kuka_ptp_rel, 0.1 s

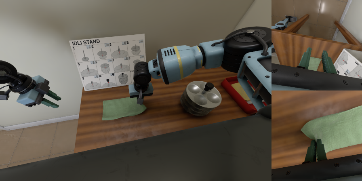R joints 111 25 -114 102 86 -66 80, 449 -96 59, 0 2 -100, 4 100 2, 5. L joints 130 58 -125 105 -72 61 125, 468 295 143, 0 -26 -97, 100 -4 1, 30. Torso joints 459. Base. Camera 153 -14 566, 58 -12 -80, -20 -98 0

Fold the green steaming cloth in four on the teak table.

R: PTP_REL {A1 0.30, A2 -0.05, A3 0.21, A4 0.11, A5 0.28, A6 -0.43, A7 0.00}
R: GRIP(6.7)
